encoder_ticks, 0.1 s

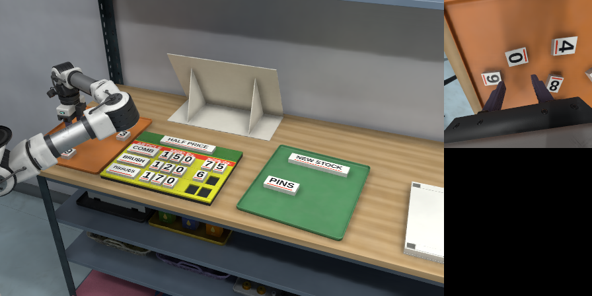R joints 20 106 -85 117 -74 87 -29, 562 279 944, 0 0 -100, 80 60 0, 54. Torso joints 592. Base. Camera 103 -1171 1801, 51 67 -55, 79 -61 -1
2271,3254,1084,3380,1210,3041,1715,54,592,0,0,2048

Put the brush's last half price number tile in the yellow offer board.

2219,3252,1068,3367,1202,3028,1747,54,592,0,0,2048
